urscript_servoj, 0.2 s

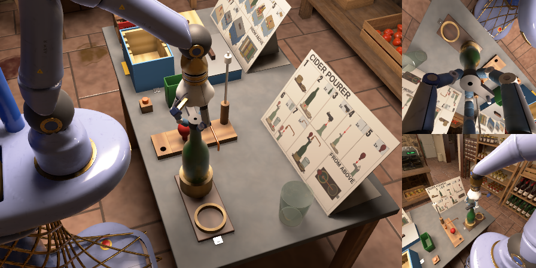R joints 0 6 -9 124 1 50 -113, 399 -56 293, 0 0 -100, -22 98 0, 30, tips 0 -20 146, 21 12 145, -22 13 145. Torso joints 590. Base. Camera 167 -788 1107, 21 63 -75, 95 -32 0
servoj([0.0084, 0.0987, -0.1626, 2.1615, 0.0218, 0.8778, -1.9733])
rq_move(201)
set_thumb([0.000, -0.020, 0.146])
set_index([0.021, 0.012, 0.145])
set_middle([-0.022, 0.013, 0.145])
set_torso([0.590])
set_base([0.000, 0.000, 0.0000])

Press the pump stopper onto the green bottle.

servoj([0.0086, 0.1007, -0.1624, 2.1611, 0.0220, 0.8761, -1.9735])
rq_move(194)
set_thumb([0.000, -0.023, 0.146])
set_index([0.023, 0.013, 0.145])
set_middle([-0.024, 0.013, 0.145])
set_base([0.000, 0.000, 0.0004])
